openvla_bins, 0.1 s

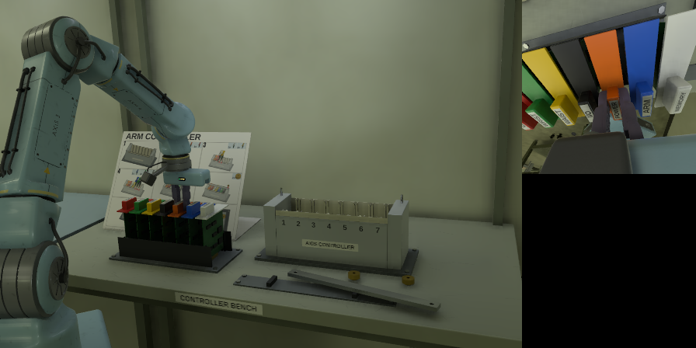R -193 73 1258, 4 97 24, 93 5 -37, 13. Camera 482, -5 -97 -23

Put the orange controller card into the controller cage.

128 126 127 128 128 128 0
